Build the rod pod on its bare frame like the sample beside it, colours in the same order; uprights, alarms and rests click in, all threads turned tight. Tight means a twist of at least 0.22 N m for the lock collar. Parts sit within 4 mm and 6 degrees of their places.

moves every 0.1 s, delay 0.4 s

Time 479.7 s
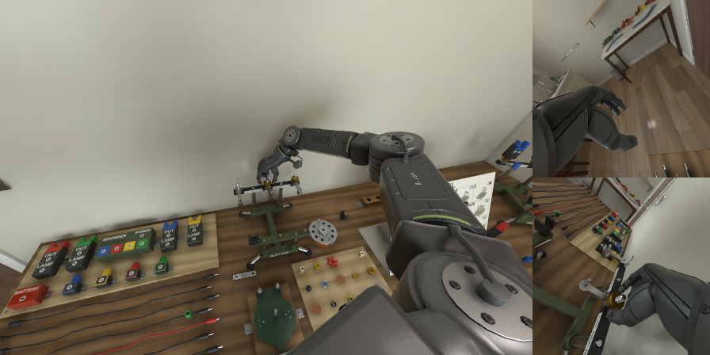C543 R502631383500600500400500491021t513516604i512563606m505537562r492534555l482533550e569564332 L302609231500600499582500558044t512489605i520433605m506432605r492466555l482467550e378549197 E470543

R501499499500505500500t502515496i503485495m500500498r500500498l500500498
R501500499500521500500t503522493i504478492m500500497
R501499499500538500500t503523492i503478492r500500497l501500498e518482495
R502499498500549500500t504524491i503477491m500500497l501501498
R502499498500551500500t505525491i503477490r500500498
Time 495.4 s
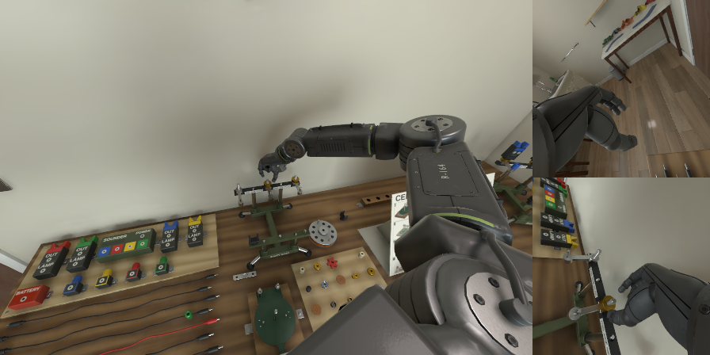C543 R504623382500600499417500556021t512516604i513563605m505536562r492534555l482532550e579554329 L302610231501600499582500558044t512489605i520433605m506432605r492466555l482467550e379549197 E470543

R543514515500464501500e484514509
R534520515500470501500e476513513
R522516511501481501500
R512509505501490500500
hold
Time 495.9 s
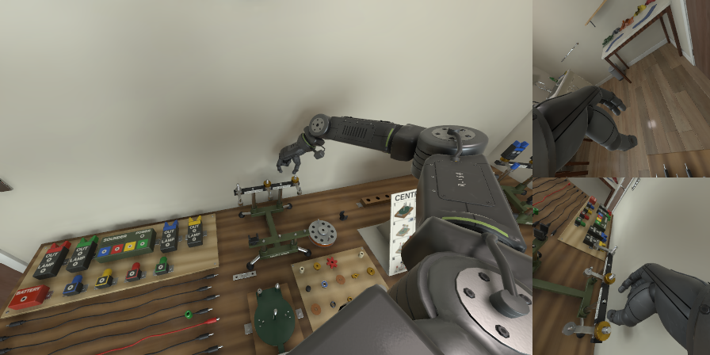C543 R522619385501600500401501512021t512516604i513563605m505536562r492534555l482532550e586557325 L302609231500600499582500558044t512489605i520433605m506432605r492466555l482467550e378549197 E470543

hold
hold
hold
R500500500
R500501500
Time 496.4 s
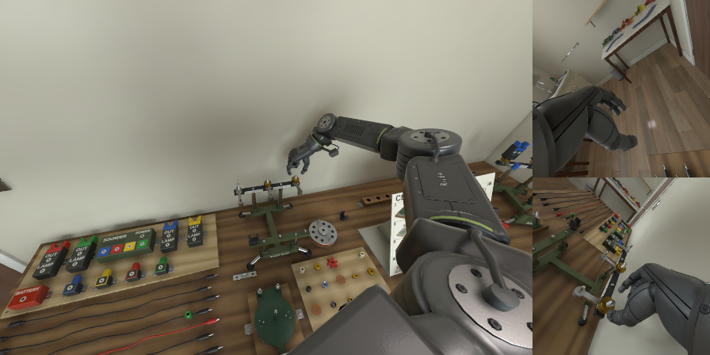C543 R529624388500600500401500490021t512516604i513563605m505536562r492534555l482532550e580560328 L302609231500600499582500558044t512489605i520433605m506432605r492466555l482467550e378549197 E470543

R500509499
R501517499
R501521500
R501519500499500500500
R500513500
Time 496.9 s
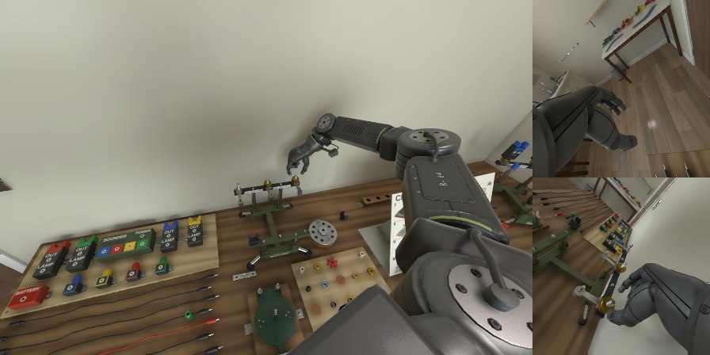C543 R529624389500600500401500490021t512516604i513563605m505536562r492534555l482532550e580560328 L302609231500600499582500558044t512489605i520433605m506432605r492466555l482467550e378549197 E470543

hold
hold
hold
hold
hold
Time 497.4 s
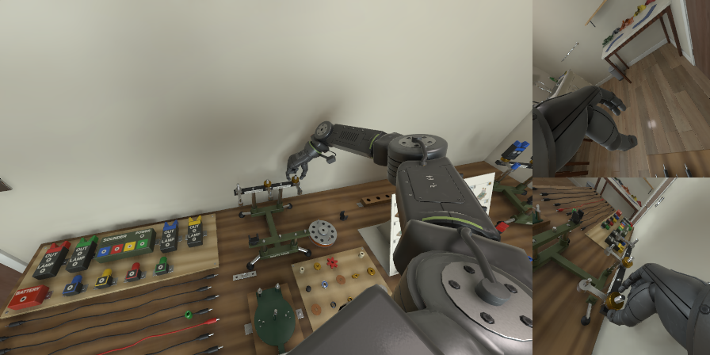C543 R529631389500600499401500490021t512516604i513563605m505536562r492534555l482532550e577563329 L302609231500600499582500558044t512489605i520433605m506432605r492466555l482467550e378549197 E470543

R501499499500499500500
R501499499500498500500
hold
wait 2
R501500499501500500500
R502501498501501500500
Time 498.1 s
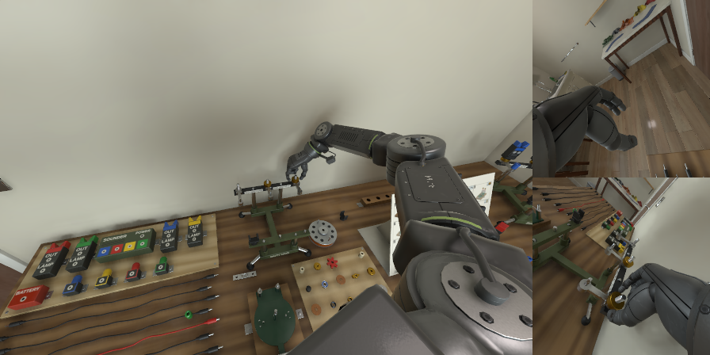C543 R529631389500600499401500489021t512516604i513563605m505536562r492534555l482532550e577564329 L302609231500600499582500558044t512489605i520433605m506432605r492466555l482467550e378549197 E470543

hold
hold
hold
hold
hold
Rt501505500i500495500
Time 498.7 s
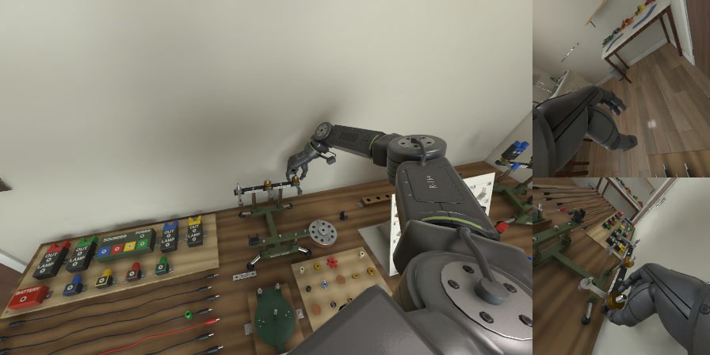C543 R529632389500600500401500488021t512516604i513563605m505536562r492534555l482532550e577564329 L302609231500600499582500558044t512489605i520433605m506432605r492466555l482467550e378549197 E470543

R501500499500501500500t501511500i500489500
Rt500511500i500488500
R501499499500502500500t500506498i500493498
Rt502520493i503479492m500500498r500500498l500501498
R501500500500502501500t504533485i506468483m500500497l501500498
R501500500500502501500t505536482i507465481r500500497l501500498
R501499499500503500500t505534484i507467483m500500497l501500498
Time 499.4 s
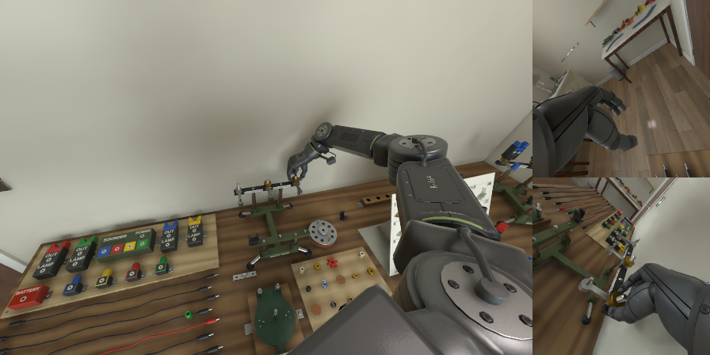C543 R529632389500600500401500489013t512521605i513558606m505536562r492534555l482532550e578564329 L302609231500600499582500558044t512489605i520433605m506432605r492466555l482467550e378549197 E470543

R501499499500507500500t503526490i504474489m500500497r500500498
R501499499500512500500t502518495i503481494r500500498l500500498
R501499499500515500500t502517494i503482494m500500497r500500498l500500498
R501499499500517500500r500500498
R501499499501517500500t503520494i501480493m500500498r500500498l500501498
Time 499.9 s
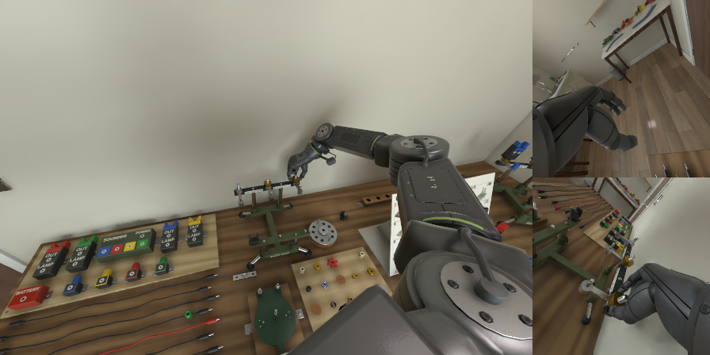C543 R530632389500600500400500492010t513523604i513556605m505536559r492534552l483533547e579564329 L302609231500600499582500558044t512489605i520433605m506432605r492466555l482467550e378549197 E470543

R501499499501518501500t504518495i501482494m500500498r500501498
R501499499501518501500t506519494i502480493m500501498e511492494
R501499500500517501500t508524492i504476491r500501499l500501499
R502499500500514500500t508528489i503473488m500501499
R501499499500510500500t508529488i499472487r500501499
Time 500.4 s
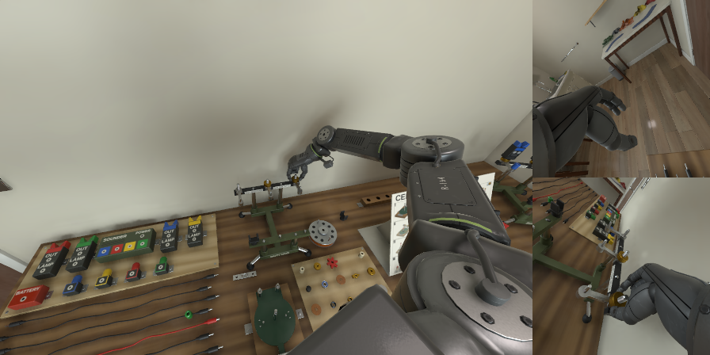C543 R529632389500600500401500512011t510523604i514556605m505536555r492534549l482533544e583562326 L302609231500600499582500558044t512489605i520433605m506432605r492466555l482467550e378549197 E470543

R500499499500507500500t509530486i495472485
R501499500500506500500t511526489i499474488
R501500500500500500500t513530486i502472486r499501499
Rt503523489
Rt496511496i504477488
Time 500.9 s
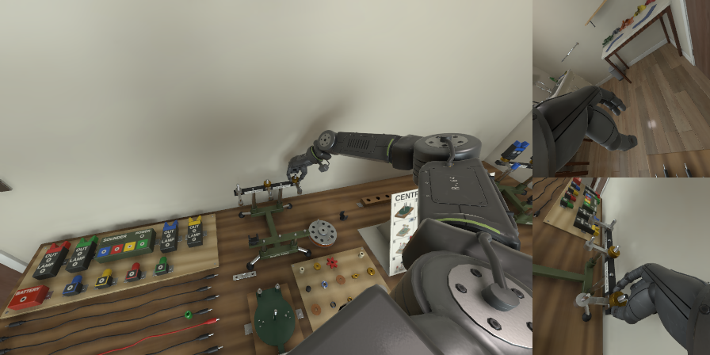C543 R529632389500600500406500533009t508524604i519554605m505538553r492535548l482535543e587560324 L302609231500600499582500558044t512489605i520433605m506432605r492466555l482467550e378549197 E470543

hold
Rt496510495i504478488
R503499499t496511494i504476487
hold
R502500500t496511494
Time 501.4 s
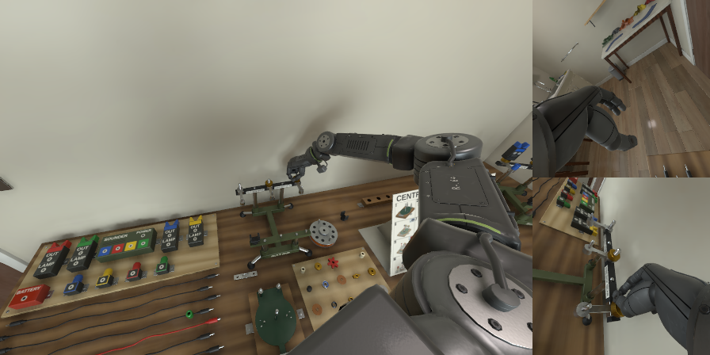C543 R529632388500600500406500534000t521543597i515546603m505538553r491536547l482535543e588560324 L302610232501600499582500558044t512489605i520433605m506432605r492466555l482467550e379549197 E470543

Rt496513493i505476486
hold
R502499499i505476486
hold
Rt496512492
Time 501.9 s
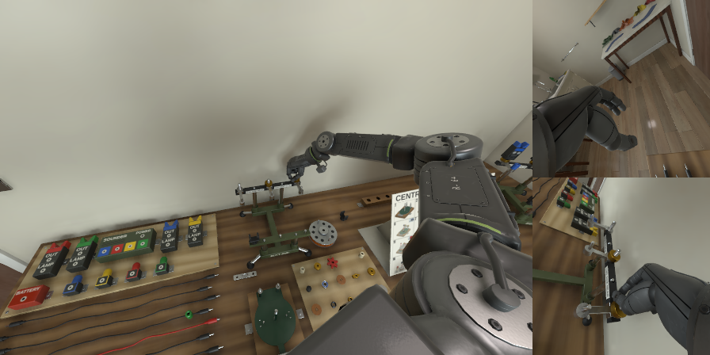C543 R528632388500600500406500535000t521544599i514545604m505538553r491536547l482535543e588560324 L302610231501600499582500558044t512489605i520433605m506432605r492466555l482467550e379549197 E470543

hold
Rt497512492i504477487
Rt496507494i503482490m500500501r500500501l500500501
Rt494492501i500498499m500498503r501498502l501498502
Rt492476505i497515503m500498506r501497505l501499504
Rt492472505i496521503m500499505r500499505l500499506
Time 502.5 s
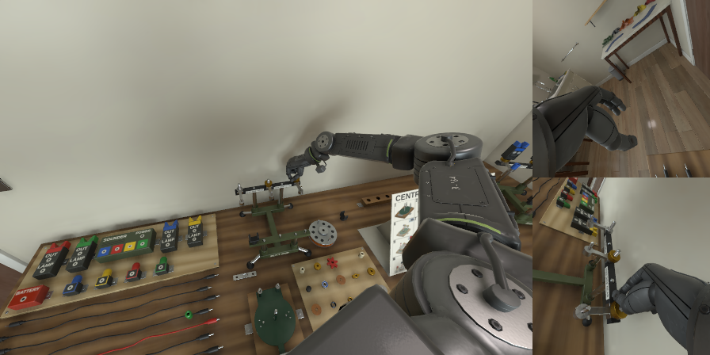C543 R527632388500600500406500535000t522544598i514544603m505538553r491536547l482535543e587560324 L302609231501600499582500558044t512489605i520433605m506432605r492466555l482467550e379549197 E470543

Rt493475505i497519503m500500504r500500504
Rt492480503i499509501r500500502
Rt496492501m500500502r500500502
Rt499500500m500500502
Rt501504500r500500502
Rm500501502
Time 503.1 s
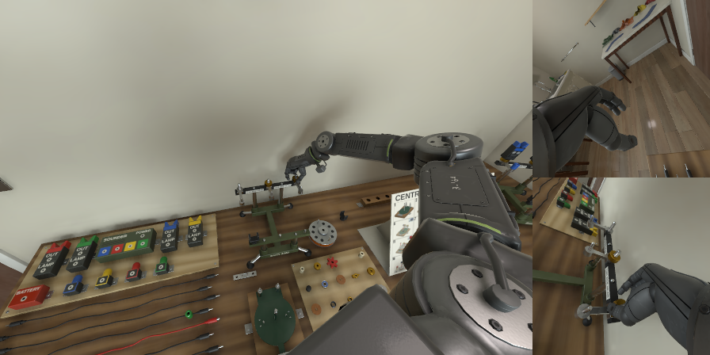C543 R528631388500600500406500535017t516519603i511562607m505536559r492534553l482533549e587560325 L302609231501600499582500558044t512489605i520433605m506432605r492466555l482467550e378549197 E470543

hold
Rt500501500
hold
hold
hold
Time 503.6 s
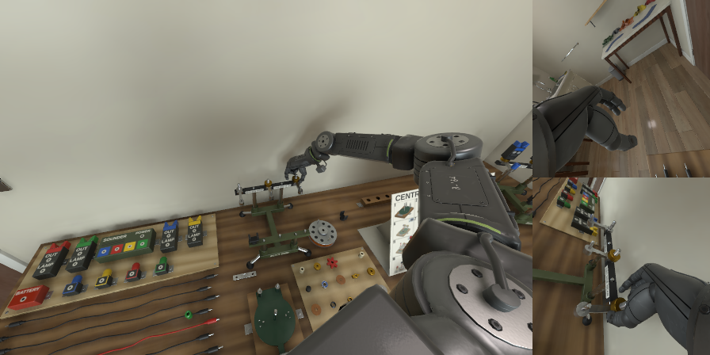C543 R528632388500600500406500534023t513515604i511565607m505536561r492534555l482533550e587560324 L302609231500600499582500558044t512489605i520433605m506432605r492466555l482467550e378549197 E470543

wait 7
R503492500
R506484500
R506476500
R504475500
R502482499t500501501
hold
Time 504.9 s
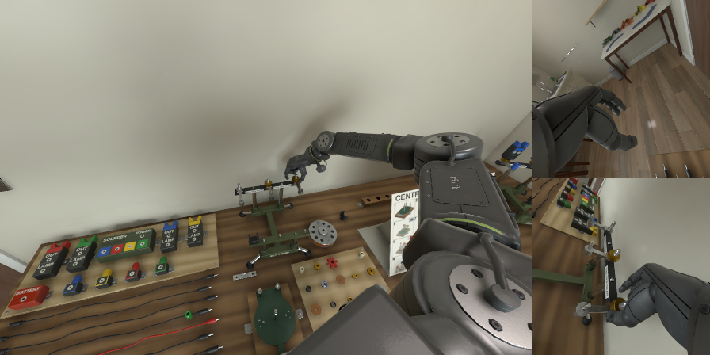C543 R528631388500600500406500534022t513516604i511565607m505537562r492534555l482533550e587560324 L302609231500600499582500558044t512489605i520433605m506432605r492466555l482467550e378549197 E470543

R501496499t500501500
hold
hold
hold
hold
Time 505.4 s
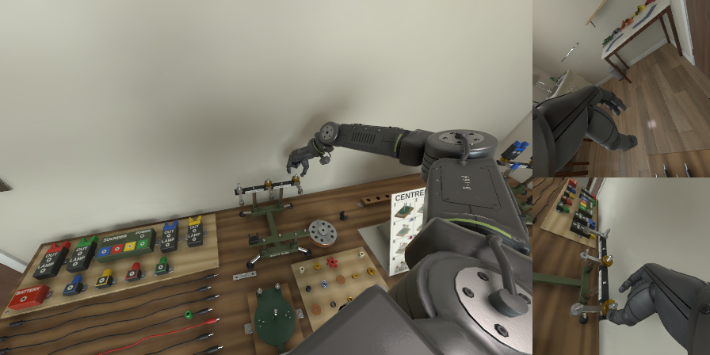C543 R529624388500600500406500534022t513516605i511565607m505537562r492534555l482533550e589557323 L302609231500600499582500558044t512489605i520433605m506432605r492466555l482467550e378549197 E470543

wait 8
R502507502
R503514504
R503521504
R502522502
R501517500
hold
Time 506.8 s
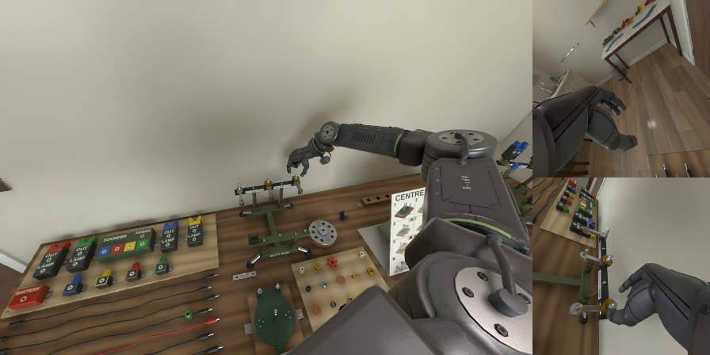C543 R529624389500600500406500534021t513517604i511565607m505537562r492534555l482533550e589557323 L302609231500600499582500558044t512489605i520433605m506432605r492466555l482467550e378549197 E470543

hold
hold
hold
hold
R501499499500499500500
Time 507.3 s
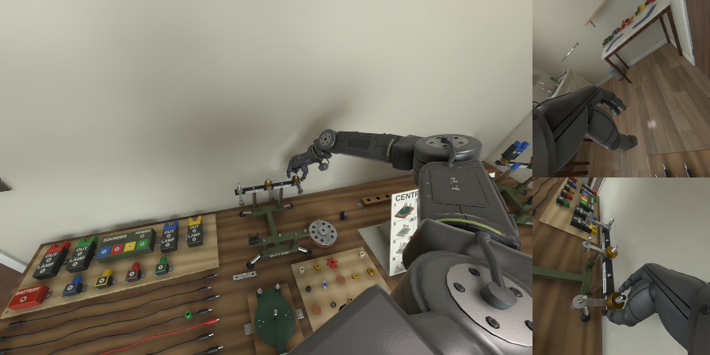C543 R530631390500600500406500534021t513517604i511565607m505537562r492534555l482533550e587560324 L302609231500600499582500558044t512489605i520433605m506432605r492466555l482467550e378549197 E470543

R501499499500495500500
R501499499500477500500
R501500499500459500500e467510518
R500499499500461501500
hold
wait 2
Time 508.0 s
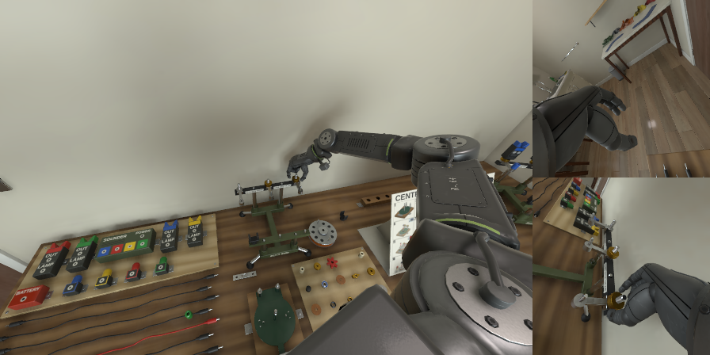C543 R530631390500600500404500528021t513517604i511565607m505537562r492534555l482533550e586561325 L302609231500600499582500558044t512489605i520433605m506432605r492466555l482467550e378549197 E470543

R501499498
hold
hold
hold
R501501499500500499500
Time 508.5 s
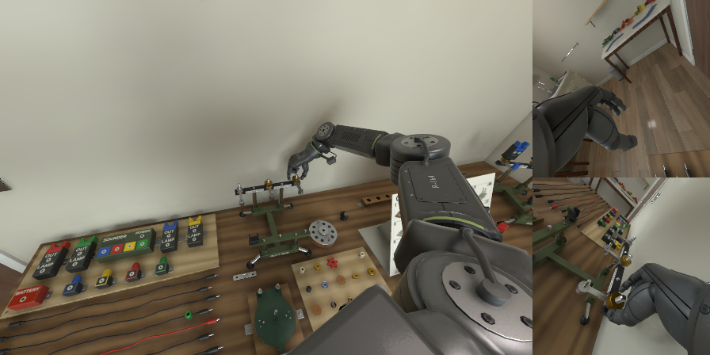C543 R530631389499600500400499494021t513517604i511565607m505537562r492534555l482533550e579563328 L302609231500600499582500558044t512489605i520433605m506432605r492466555l482467550e379549197 E470543

R502501499501501499500
hold
R502500499
hold
hold
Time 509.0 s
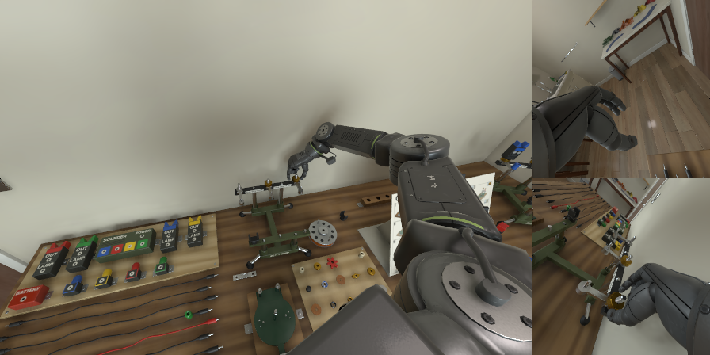C543 R530631390500600500400500494021t513517604i511565607m505537562r492534555l482533550e578563329 L302609231501600499582500558044t512489605i520433605m506432605r492466555l482467550e378549197 E470543

hold
Rt500503500i501487500
R501499499500501500500t500509500
Rt500511500
R501500499500502500500t500503500i501487498
R501500499500502500500t501513496i504473492m500500498r500500498l501500499
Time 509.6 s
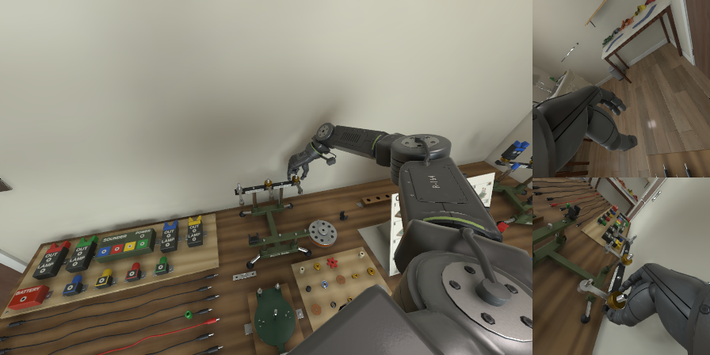C543 R530632390500600501400500495021t513517604i511565607m505537562r492534555l482533550e579563328 L302609231500600499582500558044t512489605i520433605m506432605r492466555l482467550e378549197 E470543

R501500499500502500500t503524490i507464483m500500497l501500498
R502500499500502500500t502523492i506468486r500500497
R503500499500503500500t501520493i505472488m500500497l500500498
R503499499500507500500t501526491i506470486r500500498l500500498
R503499499500511500500t501527490i506469485m500500497r500500498
